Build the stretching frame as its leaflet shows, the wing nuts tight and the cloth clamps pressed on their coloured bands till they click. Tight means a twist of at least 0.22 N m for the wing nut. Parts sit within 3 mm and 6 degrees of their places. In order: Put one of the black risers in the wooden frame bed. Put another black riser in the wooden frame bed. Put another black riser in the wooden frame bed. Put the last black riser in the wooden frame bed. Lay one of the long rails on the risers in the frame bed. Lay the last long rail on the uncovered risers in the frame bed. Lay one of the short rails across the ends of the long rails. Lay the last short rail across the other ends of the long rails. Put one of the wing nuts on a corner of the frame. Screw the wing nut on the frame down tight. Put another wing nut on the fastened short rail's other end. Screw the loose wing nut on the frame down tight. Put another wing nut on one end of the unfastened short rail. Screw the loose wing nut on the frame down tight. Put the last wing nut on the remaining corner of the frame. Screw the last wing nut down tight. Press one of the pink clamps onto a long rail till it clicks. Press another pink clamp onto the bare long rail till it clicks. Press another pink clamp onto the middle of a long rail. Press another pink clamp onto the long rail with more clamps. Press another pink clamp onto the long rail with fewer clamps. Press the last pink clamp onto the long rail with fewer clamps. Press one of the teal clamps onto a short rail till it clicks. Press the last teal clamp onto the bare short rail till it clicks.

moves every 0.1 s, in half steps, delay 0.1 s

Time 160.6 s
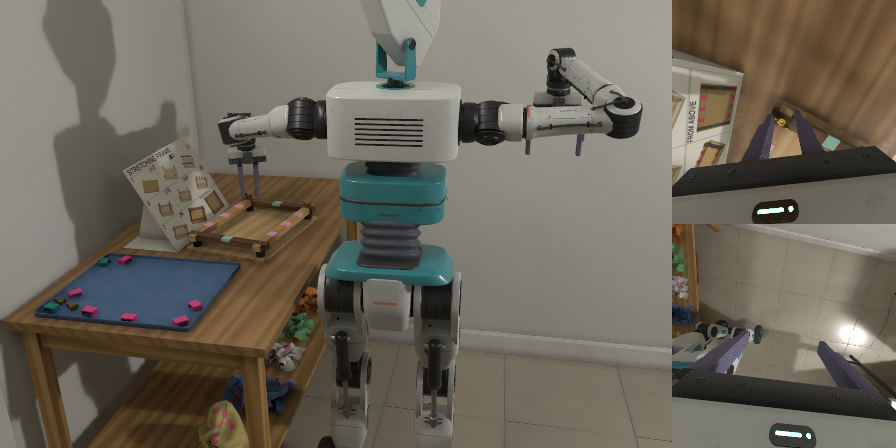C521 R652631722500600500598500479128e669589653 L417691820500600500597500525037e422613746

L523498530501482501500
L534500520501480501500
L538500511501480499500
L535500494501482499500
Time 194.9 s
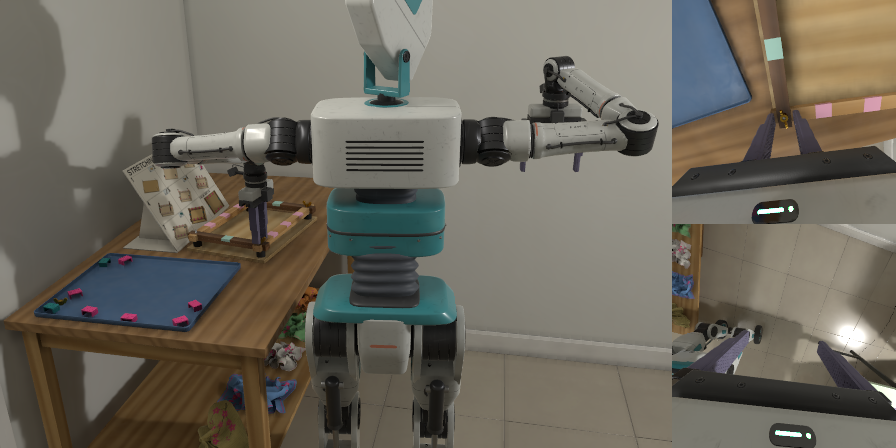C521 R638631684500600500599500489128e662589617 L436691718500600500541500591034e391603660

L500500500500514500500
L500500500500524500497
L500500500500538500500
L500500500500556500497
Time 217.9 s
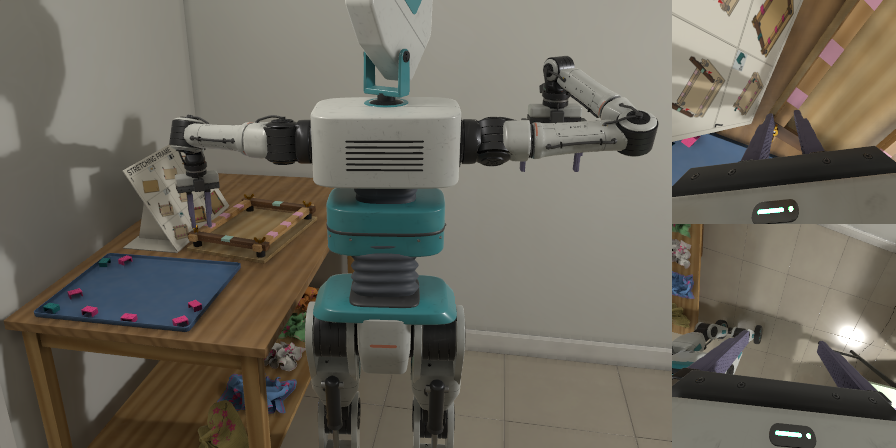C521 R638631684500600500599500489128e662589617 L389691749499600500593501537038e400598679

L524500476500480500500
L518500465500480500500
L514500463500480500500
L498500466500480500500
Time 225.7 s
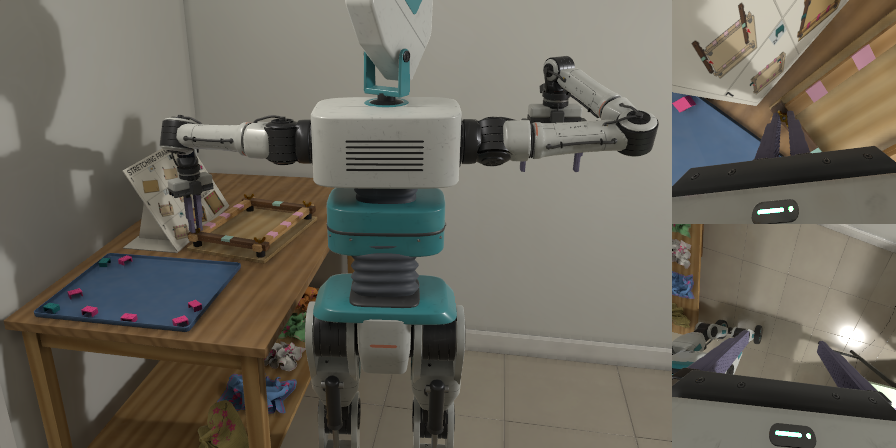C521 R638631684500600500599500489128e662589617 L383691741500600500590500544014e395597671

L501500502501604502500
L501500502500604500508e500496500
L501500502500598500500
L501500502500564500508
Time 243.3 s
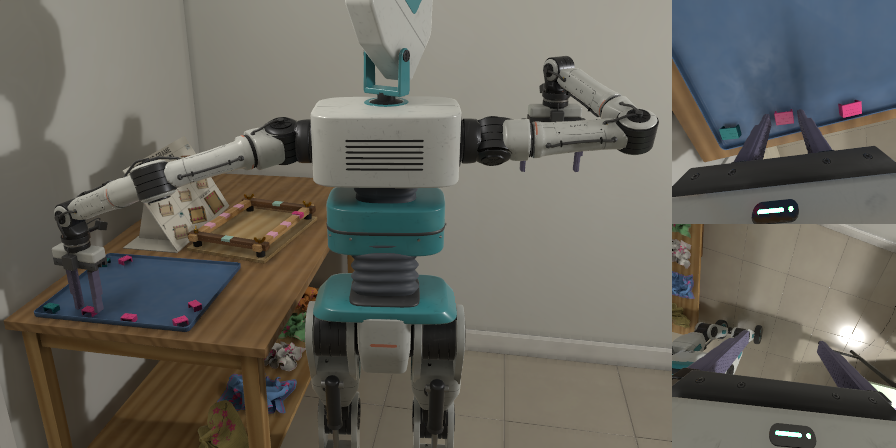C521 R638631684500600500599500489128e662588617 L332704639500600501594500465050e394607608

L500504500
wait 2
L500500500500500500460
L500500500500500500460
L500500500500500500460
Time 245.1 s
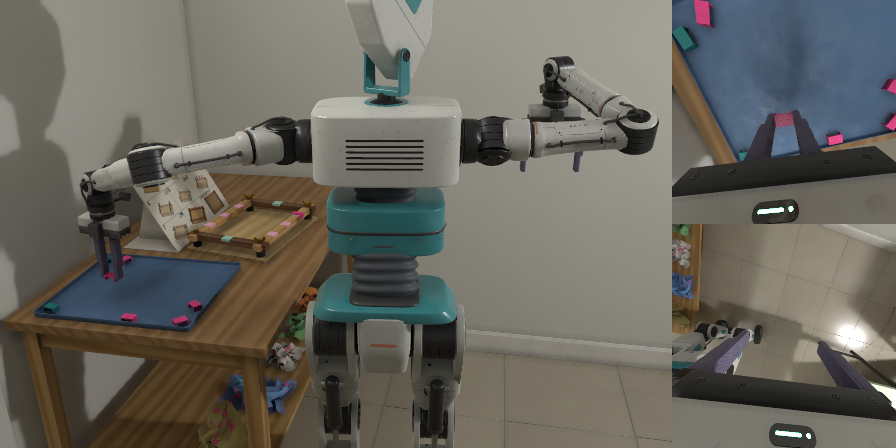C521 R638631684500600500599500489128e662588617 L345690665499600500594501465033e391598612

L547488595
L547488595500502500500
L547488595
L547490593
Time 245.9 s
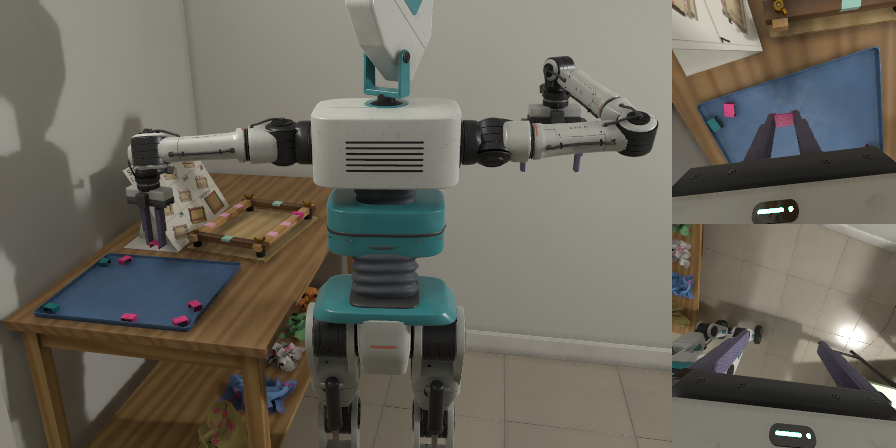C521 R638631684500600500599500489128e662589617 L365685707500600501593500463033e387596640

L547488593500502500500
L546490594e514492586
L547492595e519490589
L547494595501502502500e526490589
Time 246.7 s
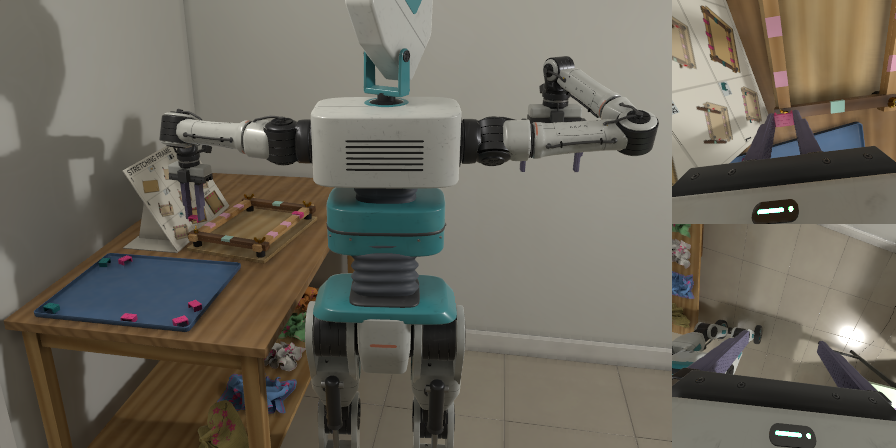C521 R638631684500600500599500489128e662589617 L386682748500600500592500461033e399594679

L531500562503502500500
L522500544
L510500523
hold
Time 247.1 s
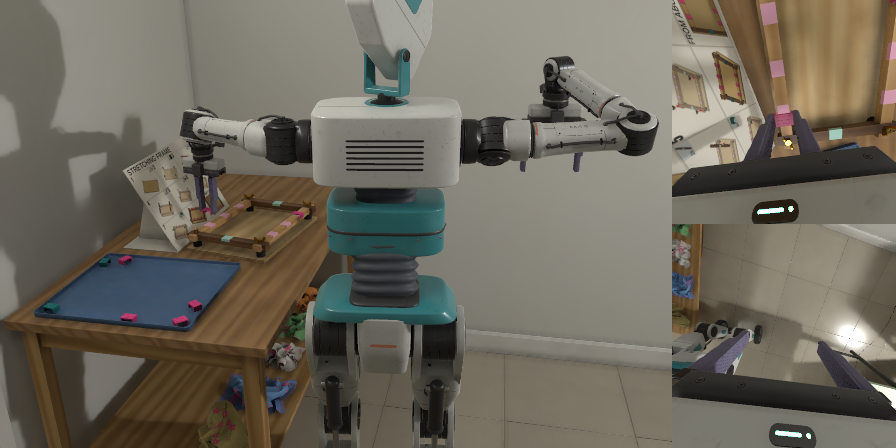C521 R638631684500600500599500489128e662589617 L392682760500600501592501460033e406596688

L498500501500500500500
L500500500
hold
hold
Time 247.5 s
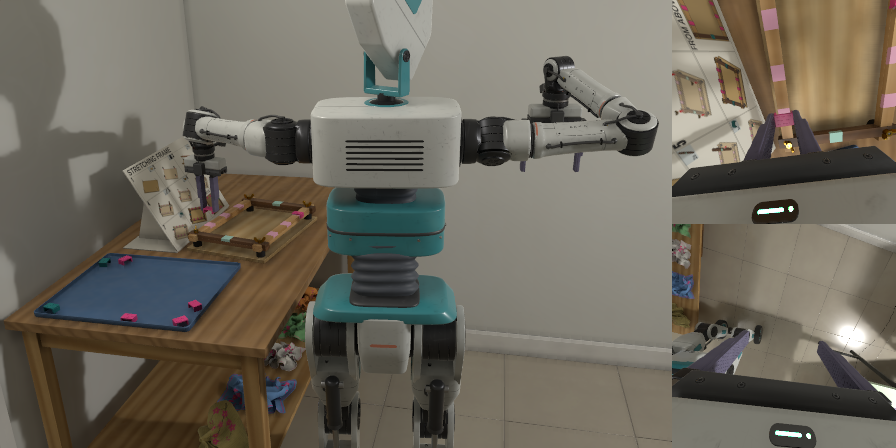C521 R638631684500600500599500489128e662589617 L392682760500600501592501460033e406596688

hold
L496516495
L494534489
L494542489
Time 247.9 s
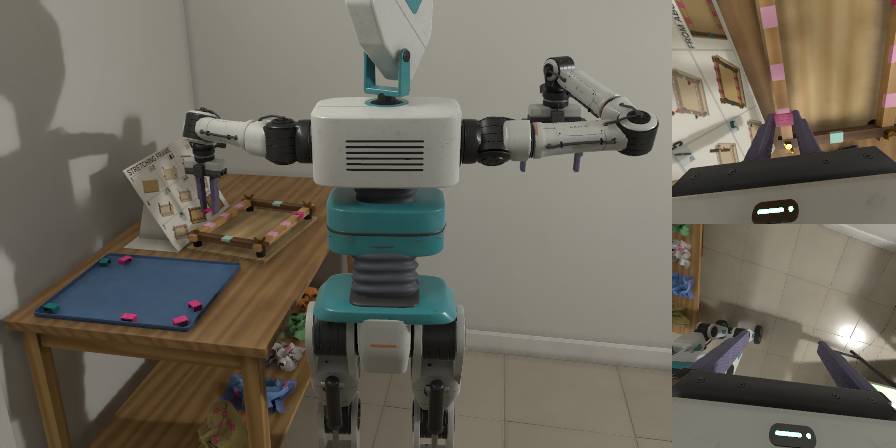C521 R638631684500600500599500489128e662589617 L391686759500600501592501460033e406597688

L495538494
L499532498
L500528500500502500500
L500524500
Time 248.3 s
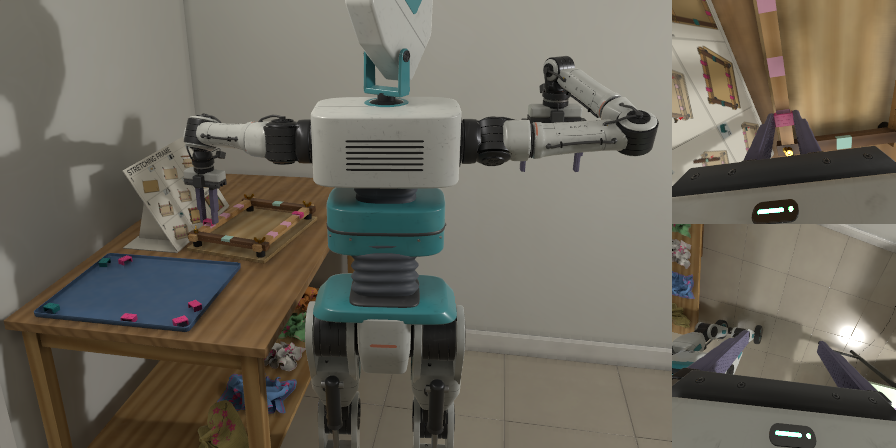C521 R638631684500600500599500489128e662589617 L391693758500600501592500460033e407601689

L500522500
L500514500
hold
hold
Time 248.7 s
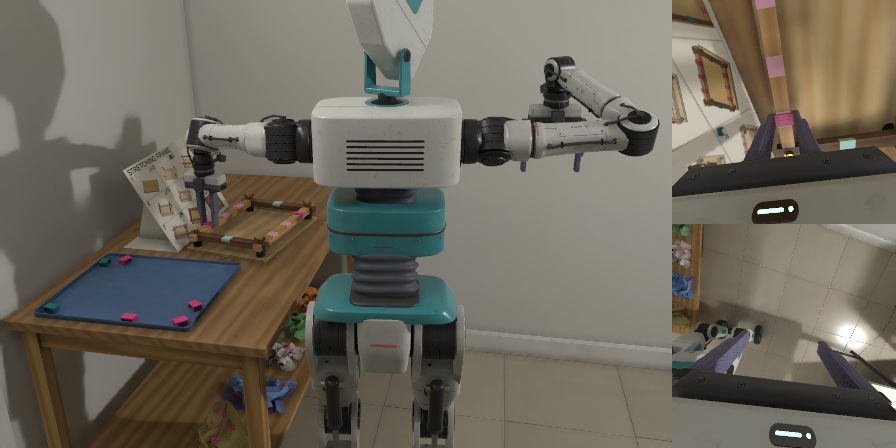C521 R638631684500600500599500489128e662589617 L391694758500600501591501460033e408602689

L500514500500500500516
hold
hold
L500512500
L500496500
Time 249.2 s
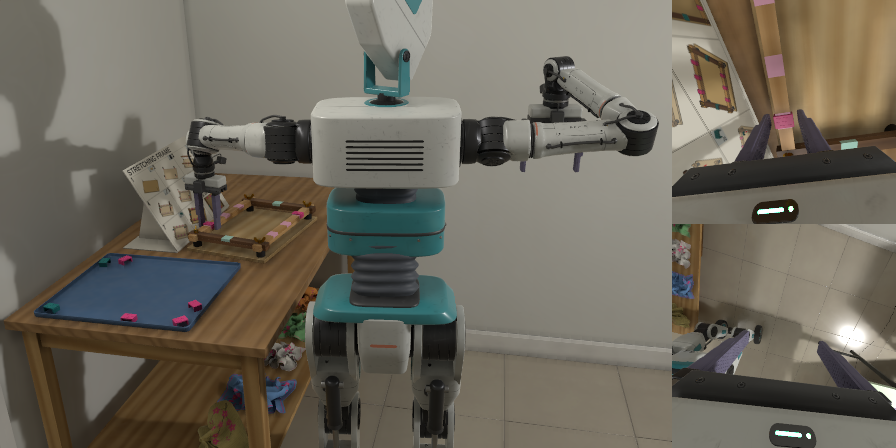C521 R638631684500600500599500489128e662589617 L391697758500600500591500460049e408603689

L500476500e494482499
L502460499
L503446485500504500500
L506444462500512500500
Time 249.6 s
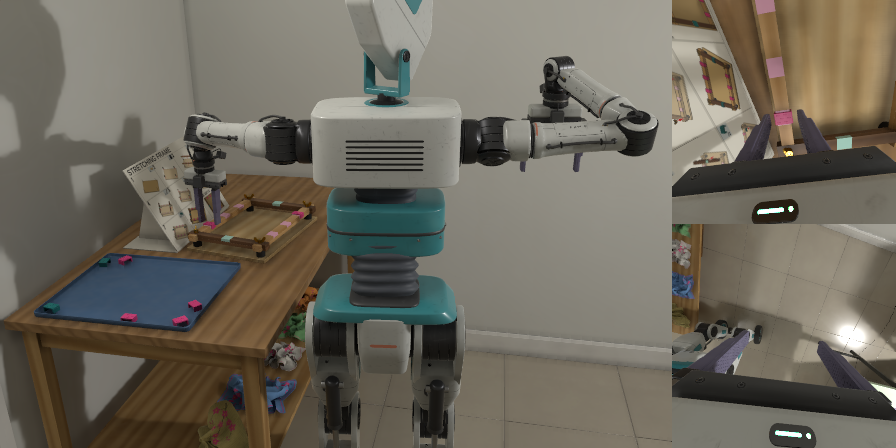C521 R638631684500600500599500489128e662589617 L391689757500600501591501458049e405598686

L511464433500522500500
L518488410497528500500
L521500400497532500500
L521502400499532498500
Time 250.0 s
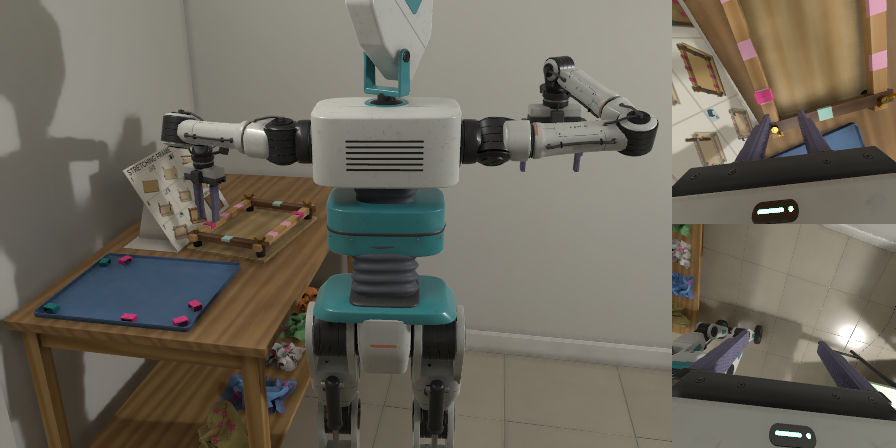C521 R638631684500600500599500489128e662589617 L395684739499600501581501442049e393594667

L521502400499532498500
L522504399499534498500
L522512399499534498500
L521520400497532500500
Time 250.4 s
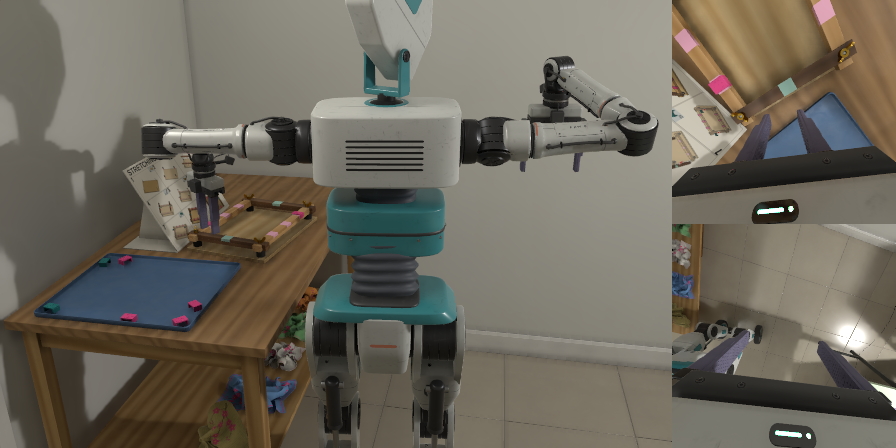C521 R638631684500600500599500489128e662589617 L399685717499600501564502423049e388595646

L520524403497532500500e497512416
Re499498498 L520524403499532498500e503514414
L520524403499530498500e506506411
L520524403499530498500e512500415
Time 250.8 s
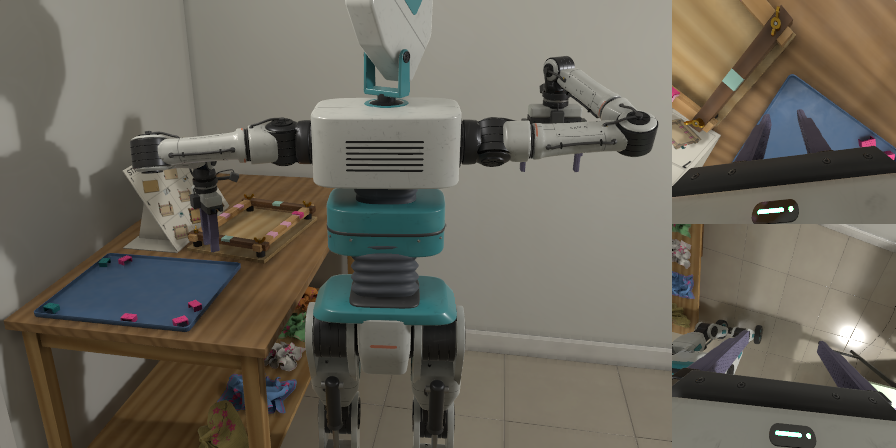C521 R638631684500600500599500489128e662589617 L404690696499600501544501410049e388597627

L518522410497530500500e514494423
L515520419497526500500e517496434
L512516437500520500500e516492452
L509512457500514500500e511492466
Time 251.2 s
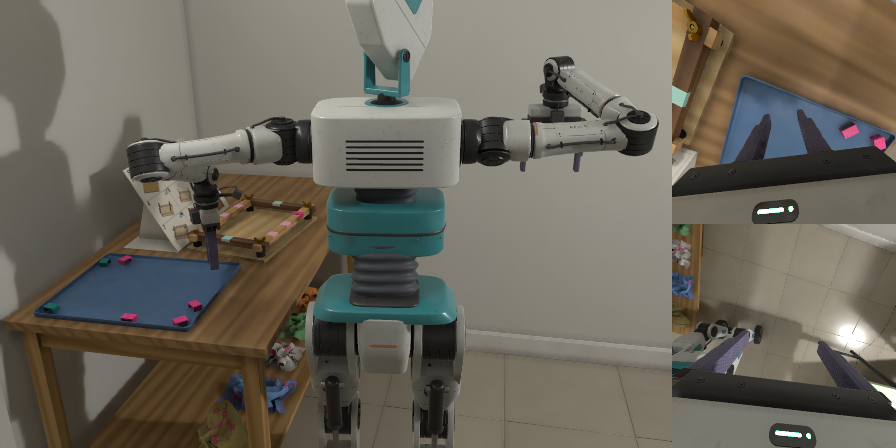C521 R638631684500600500599500489128e662589617 L407694679499600501526501403049e391596612

L506506475
hold
hold
hold
B499500505
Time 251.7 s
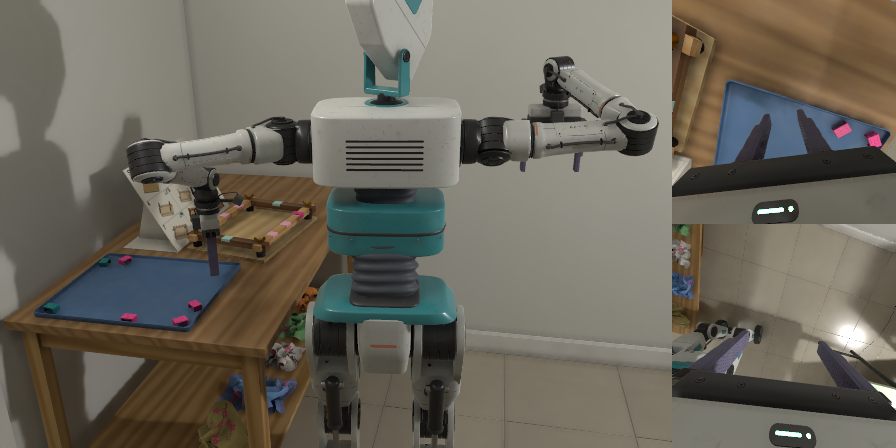C521 R638631684500600500599500489128e662589617 L408695676500600501523501403049e392595609

B495500519
B489500537
R497498500 L498500497 B485499550
B483499554
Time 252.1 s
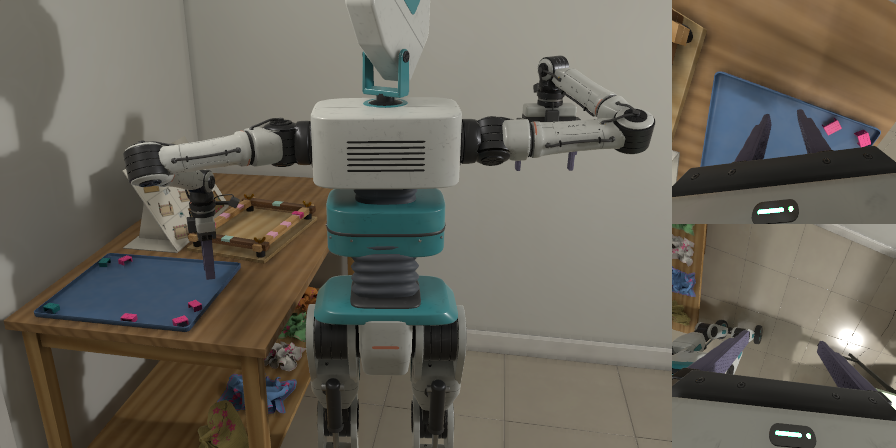C521 R633631690500600500600500497128e661589627 L404695664499600500530500405049e393595593

B485499548
B490500533
B496500514
R503502501 L502500504
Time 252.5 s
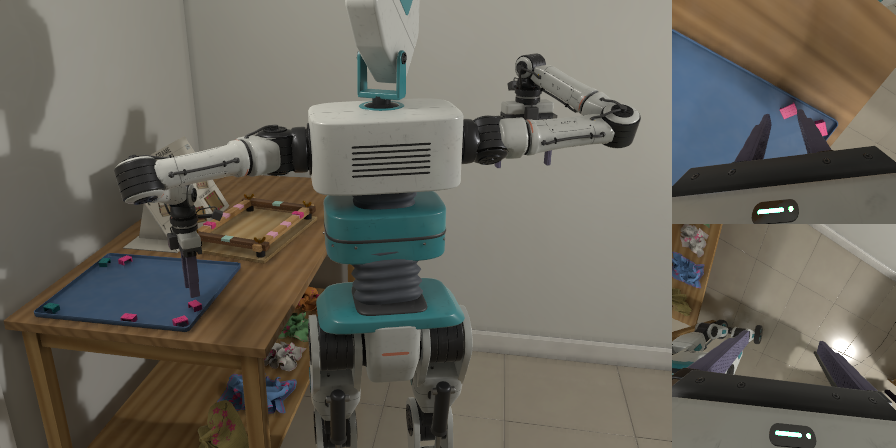C521 R622631697500600500600500510128e659589637 L398695642500600501542501409049e397595574

hold
hold
L500500500500502500500
hold
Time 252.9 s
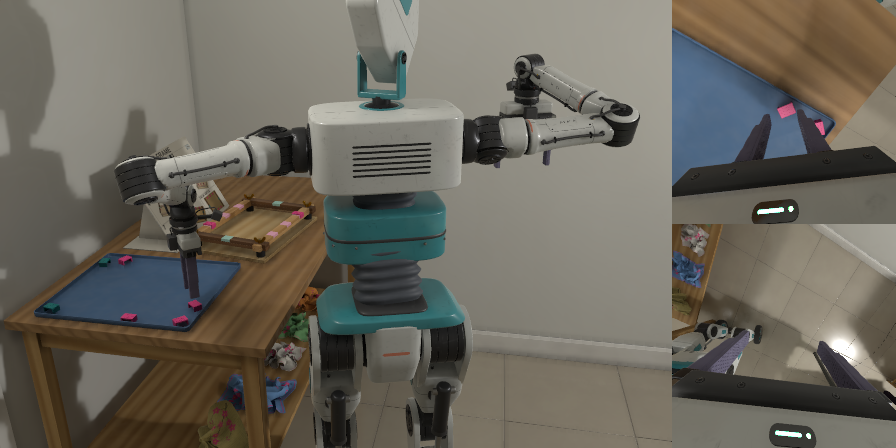C521 R623631697500600500600500509128e659589636 L399695643499600501542501409049e396595575

L500500500
hold
hold
L500500500
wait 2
L497512495
L497526490
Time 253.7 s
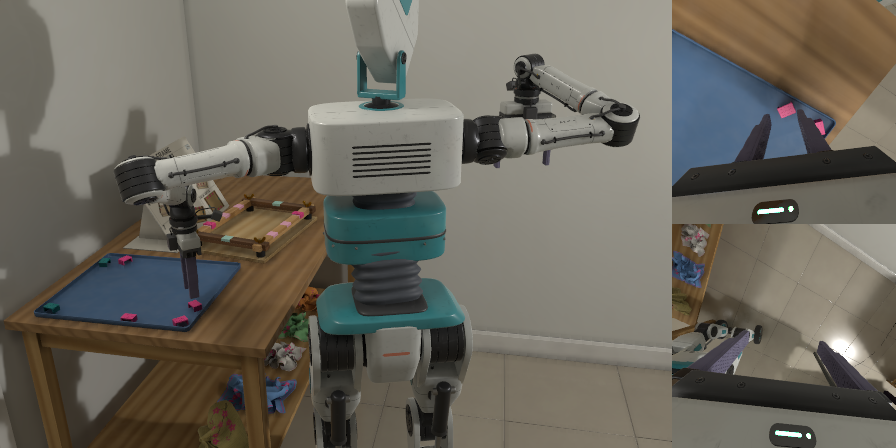C521 R623631697500600500600500509128e659589636 L399695643499600501541501409049e396595575

L498536492500502500500
L498536496
L499530498
L499522498e496506506
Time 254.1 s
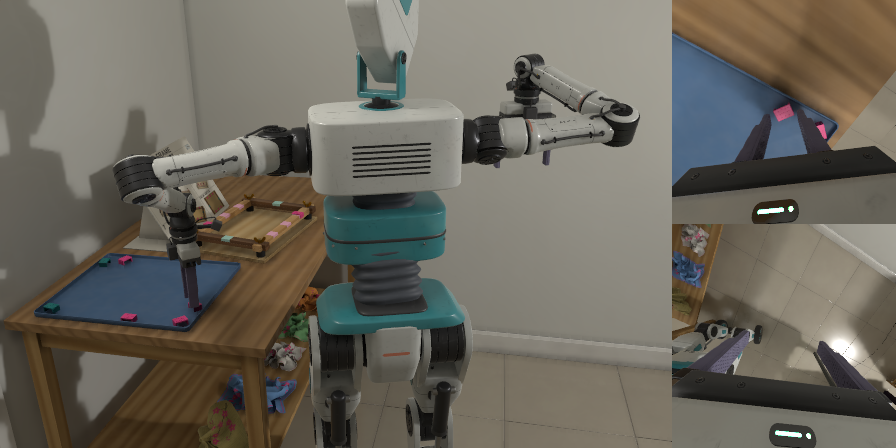C521 R623631697500600500600500509128e659589636 L398703642500600500540500409049e394595578

L500512500
hold
hold
hold
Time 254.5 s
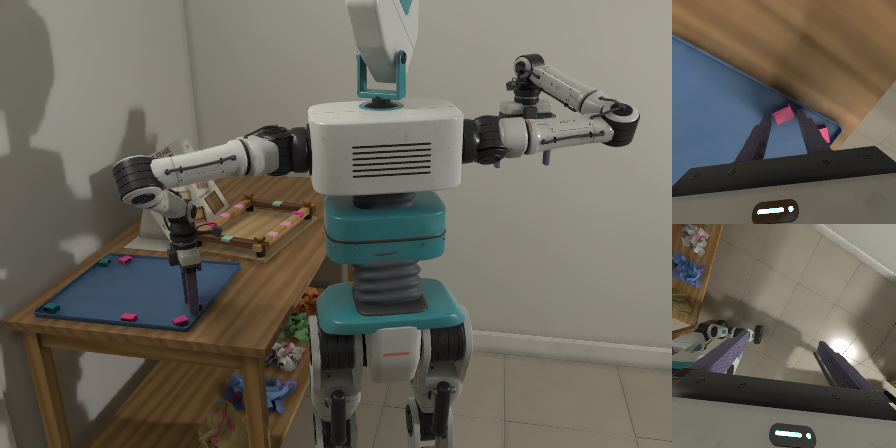C521 R623631697500600500600500509128e659589636 L398705642500600500540501408049e394596579

L500500500500500500460
L500500500500500500460
L500500500500500500460
hold
L500500500500500500465
hold
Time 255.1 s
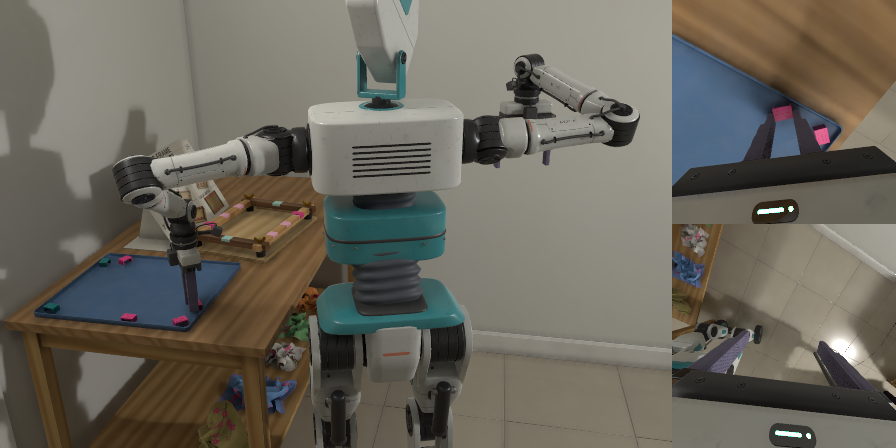C521 R623631697500600500600500509128e659589636 L398705642499600500540501408033e394596579

L500488500
L500468500
L505452511500498500500
L515442530500494500500e501504497
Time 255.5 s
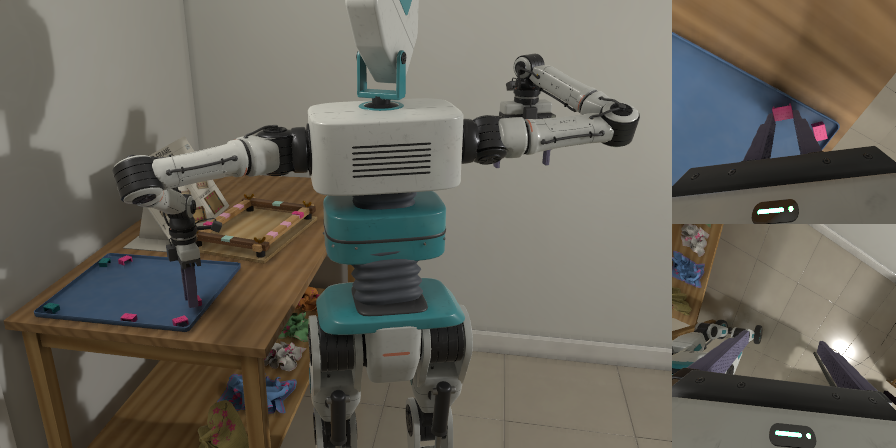C521 R623631697500600500600500509128e659589636 L399699643499600501541501409033e396595576

L528448555500490500500
L538468580500486500500
L544482592499482498500
L547484597499482498500
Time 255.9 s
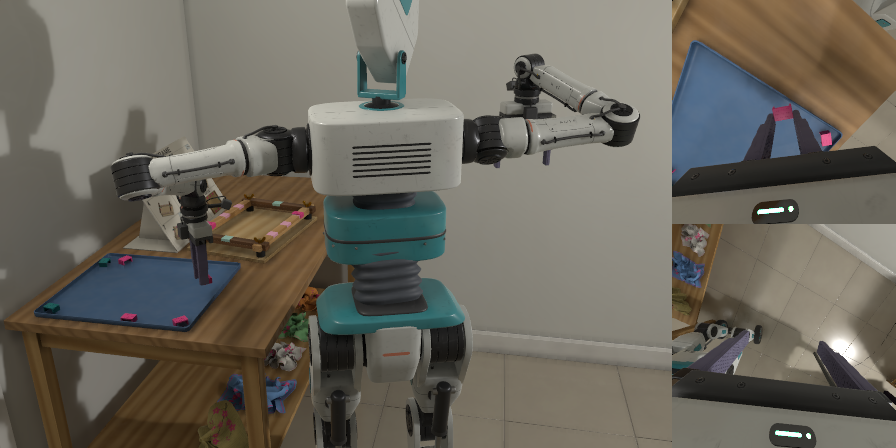C521 R623631697500600500600500509128e659589636 L406691658499600500550501413033e389597590

L547482597500482500500
L546482596500482500500
L547482597502482499500
L547484597502482499500
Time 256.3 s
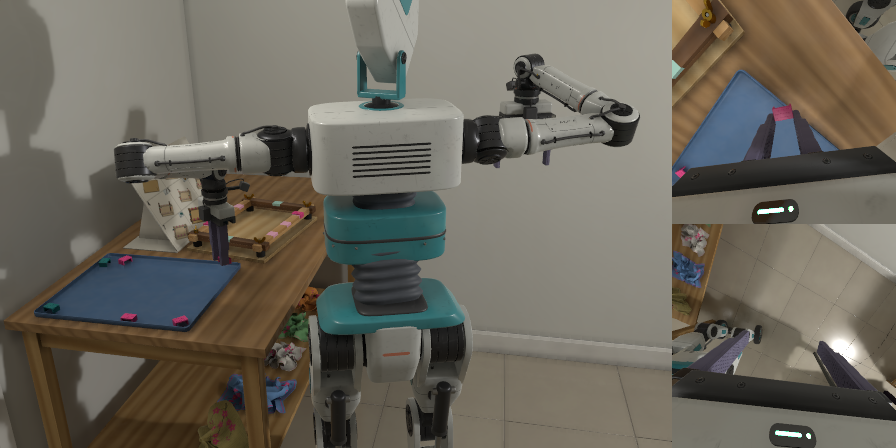C521 R623631697500600500600500509128e659589636 L416687679499600500562500421033e384595616

Re499500498 L547484597502482499500e509484612
L548482595502482499500
L546484596503482501500
L547490597502482499500
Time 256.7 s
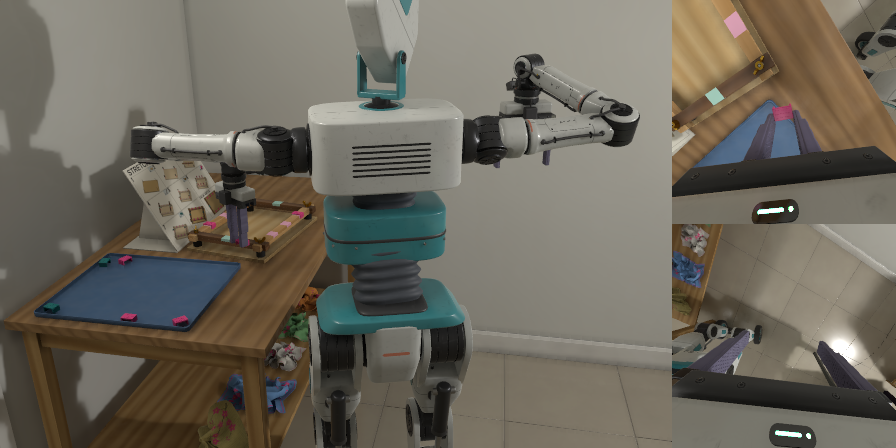C521 R623631697500600500600500509128e659589636 L427683700499600500572501430033e388592640

L547494597502482499500
L547496597502482499500e550492596
L547498597502482499500
L547498597503482501500
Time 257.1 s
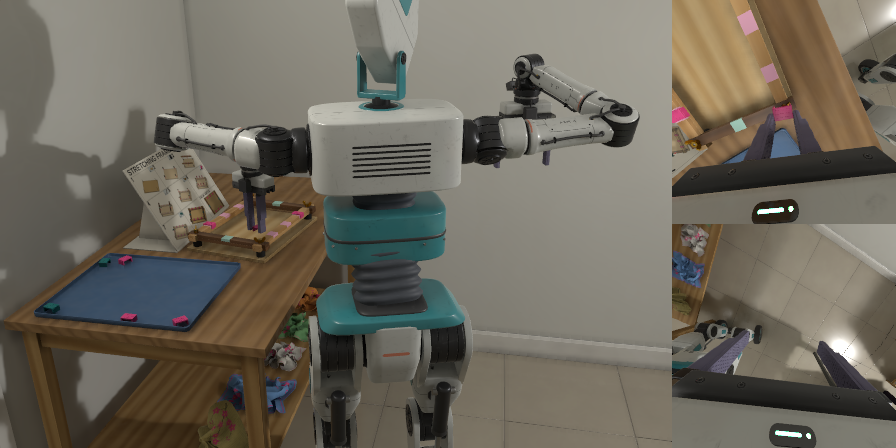C521 R623631697500600500600500509128e659589636 L437682722500600500581500441033e399591661

L546500596503482501500
L545498598503482501500
L545500594502484499500
L541500587502484499500
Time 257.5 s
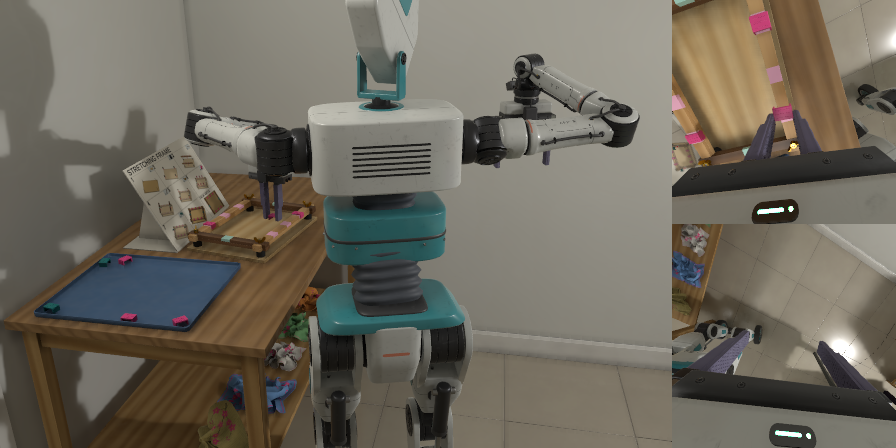C521 R623631697500600500600500509128e659589636 L447682743500600500588500453033e415594678

L533500575503486501500e573510548
Re499496498 L524500557501490502500e565506537
L514498536503494501500
L505500513
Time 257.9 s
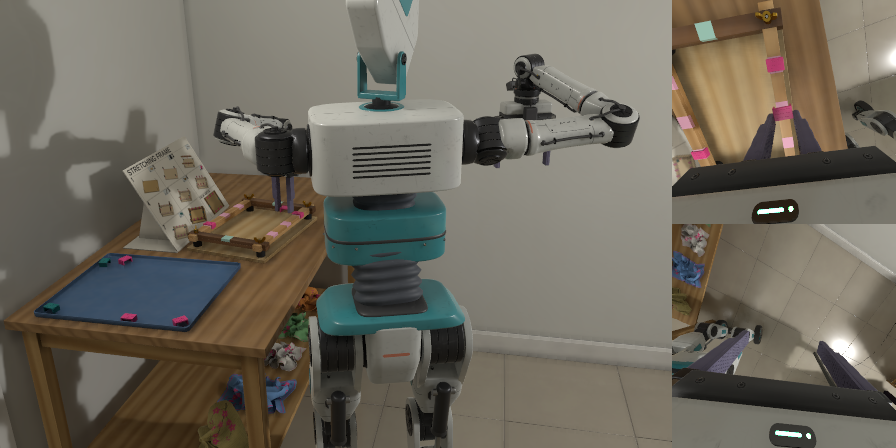C521 R623631697500600500600500509128e659589636 L453682755500600500592500460033e429596686

hold
hold
hold
hold
hold
